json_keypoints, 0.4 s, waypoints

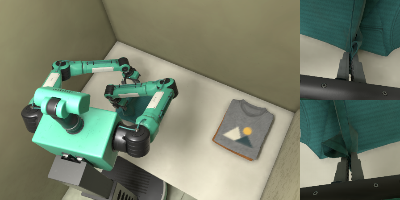R 402 27 137, -3 -19 -98, -18 -96 20, 6. L 596 -4 139, -5 -26 -97, 16 95 -26, 5. Base. Camera -221 -542 1792, 39 23 -89, 26 -96 -13
{"right": {"points": [405.1, 50.3, 254.6, 403.8, 39.7, 134.4, 399.2, 14.5, 139.5]}, "left": {"points": [601.7, 26.7, 254.8, 598.3, 7.5, 135.8, 594.2, -16.1, 142.3]}, "base": [0.0, 0.0, 0.000]}

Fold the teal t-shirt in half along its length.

{"right": {"points": [410.0, 74.8, 215.9, 408.5, 63.4, 95.6, 403.6, 37.0, 101.4]}, "left": {"points": [605.7, 50.8, 214.9, 601.9, 29.2, 96.5, 598.5, 10.2, 101.7]}, "base": [0.2, 0.1, 0.000]}
